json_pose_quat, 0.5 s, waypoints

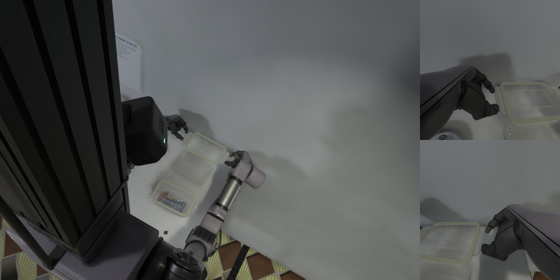R 670 -148 93, 3 68 -73, 98 -16 -11, 14, tips 15 27 124, 22 67 126, 5 44 74, -11 40 66, -27 38 60. L 674 89 92, 0 -68 -74, -98 -14 12, 14, tips 15 -26 125, 22 -67 126, 5 -43 74, -11 -40 66, -27 -38 60. Base. Camera -171 -275 1406, 55 16 -82, 46 -88 14
{"right": {"position": [0.670, -0.148, 0.093], "rotation": [0.273, -0.724, -0.586, -0.241], "gripper": 0.014, "thumb": [0.015, 0.027, 0.124], "index": [0.022, 0.067, 0.126], "middle": [0.005, 0.044, 0.074], "ring": [-0.011, 0.040, 0.066], "little": [-0.027, 0.038, 0.060]}, "left": {"position": [0.674, 0.089, 0.092], "rotation": [0.278, 0.717, -0.595, 0.234], "gripper": 0.014, "thumb": [0.015, -0.026, 0.125], "index": [0.022, -0.067, 0.126], "middle": [0.005, -0.043, 0.074], "ring": [-0.011, -0.040, 0.066], "little": [-0.027, -0.038, 0.060]}, "base": [0.000, 0.000, 0.000]}

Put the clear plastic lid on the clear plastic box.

{"right": {"position": [0.573, -0.138, 0.077], "rotation": [0.270, -0.736, -0.569, -0.247], "thumb": [0.016, 0.026, 0.124], "index": [0.022, 0.065, 0.126], "middle": [0.005, 0.044, 0.075], "ring": [-0.011, 0.040, 0.067]}, "left": {"position": [0.585, 0.095, 0.077], "rotation": [0.285, 0.705, -0.608, 0.227], "thumb": [0.017, -0.026, 0.125]}, "base": [0.000, 0.001, 0.000]}
